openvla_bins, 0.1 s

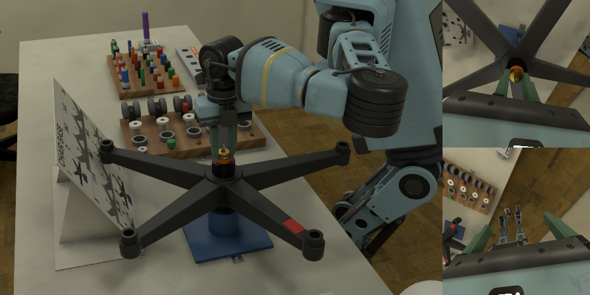R 175 -576 1632, 0 86 52, 51 -44 73, 110. L 4 4 1178, 1 86 51, 95 -16 25, 26. Base. Camera 803, 0 -86 -52

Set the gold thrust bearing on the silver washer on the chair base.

128 128 128 128 128 128 255 128 128 128 128 128 129 94 128 128 128
